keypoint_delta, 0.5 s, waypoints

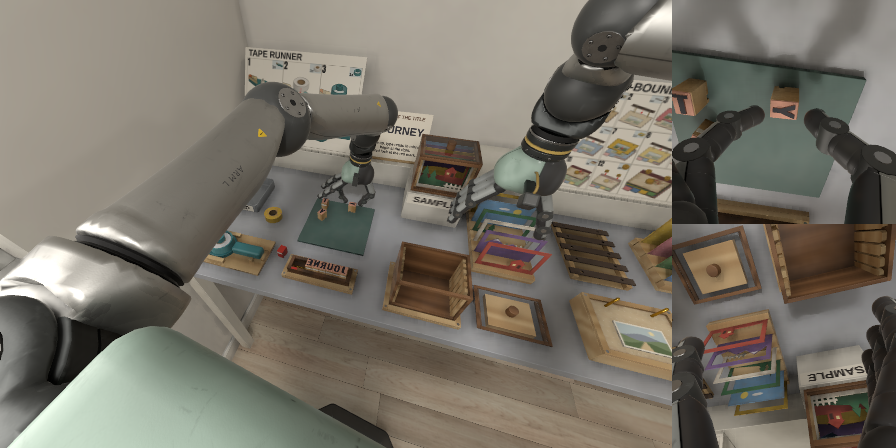R 297 357 329, 0 100 0, -91 0 41, 126, tips 0 -75 145, 23 74 147, 0 74 147, -23 74 147. L 53 561 601, -8 100 1, 97 8 -23, 31, tips 0 26 145, 23 -102 129, 0 -23 146, -23 -101 130. Base. Camera 616, 0 75 67, 100 0 0

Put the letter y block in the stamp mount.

L500515499491499503510500498t500495500i500500500m500505500r500499499 B500500500
